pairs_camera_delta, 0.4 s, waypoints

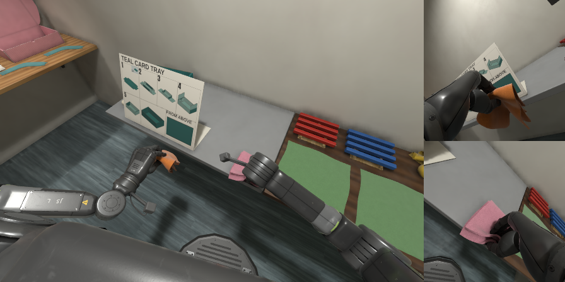R 143 134 652, -4 69 73, 40 -65 64, 18, tips 15 31 124, 21 63 125, 4 65 125, -13 62 122, -27 64 110. L -181 56 622, 25 -10 96, -24 96 16, 4, tips 14 -35 125, 21 -54 127, 3 -54 127, -13 -48 122, -28 -49 110. Base. Head 14 52. Camera 1431, 0 -61 -79

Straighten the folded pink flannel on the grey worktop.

R: position x=+2 y=-5 z=+3 rotation rx=-2.9 ry=-1.0 rz=+0.8 grip=-18 thumb thumb_x=+4 thumb_y=+34 thumb_z=-15 index index_x=-1 index_y=-18 index_z=-7 middle middle_x=+0 middle_y=-9 middle_z=-4 ring ring_x=+0 ring_y=-3 ring_z=+0 little little_x=+0 little_y=-3 little_z=+0 | L: position x=+0 y=+0 z=+0 rotation rx=-0.1 ry=+0.3 rz=+0.1 grip=-4 thumb thumb_x=+5 thumb_y=-38 thumb_z=-19 index index_x=-2 index_y=+23 index_z=-11 middle middle_x=+2 middle_y=+13 middle_z=-7 ring ring_x=+0 ring_y=+1 ring_z=+0 little little_x=+0 little_y=+0 little_z=+0 | base forward=+0 left=+0 turn_left=+0.0 | head pan=+0.2 tilt=-0.1
